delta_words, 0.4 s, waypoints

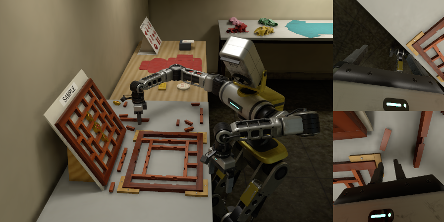R -171 970 1675, 1 100 0, -5 0 100, 29. L 184 848 1012, 0 100 0, -42 0 91, 110. Base. Camera 1028, -1 48 88, 100 2 0

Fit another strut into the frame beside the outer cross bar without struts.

R left 98 away 126 ccw 3 L down 1 B500500500
